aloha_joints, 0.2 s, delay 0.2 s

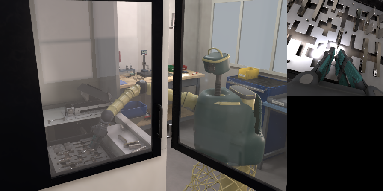R joints 106 24 69 86 86 55 44, 925 25 97, 44 19 -88, 38 -93 -1, 13. Torso joints 543. Base. Camera 750 1699 961, -10 -95 -29, -99 11 -1
[1.845, 0.412, 1.206, 1.502, 1.506, 0.952, 0.772, 0.12, 0.543, 0.000, 0.000, 0.000]

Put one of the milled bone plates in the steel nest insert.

[1.838, 0.408, 1.197, 1.501, 1.498, 0.948, 0.776, 0.24, 0.543, 0.000, 0.000, 0.000]
